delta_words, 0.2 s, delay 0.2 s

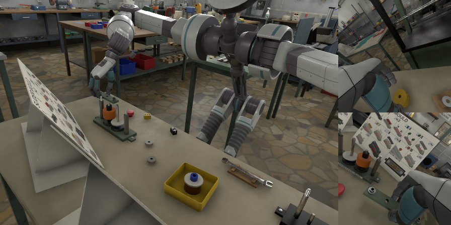R -281 452 1002, 0 100 0, -67 0 -74, 24, tips 21 35 153, 30 79 155, 6 80 155. L 307 431 8, 0 100 0, 17 0 99, 61, tips 21 -17 153, 30 -98 155, 6 -99 155. Base. Camera 514, 3 47 88, 100 -7 0

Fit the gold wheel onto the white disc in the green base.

R up 1 close 15t502522493i499486496m500491497 L right 3 down 34 near 7 tipaway 0 open 1t500501500i500499500m500499500 B500500500
